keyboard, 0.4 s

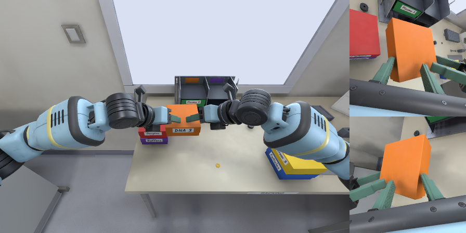R 78 368 362, -57 68 46, 82 46 35, 57. L -17 370 360, 54 67 50, 84 -45 -31, 57. Base. Head 0 44. Camera 592, 0 70 72, 100 0 0

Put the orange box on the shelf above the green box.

R> d45 f9 w76 e1 x2 L> d45 f10 w76 i1 e1 x2
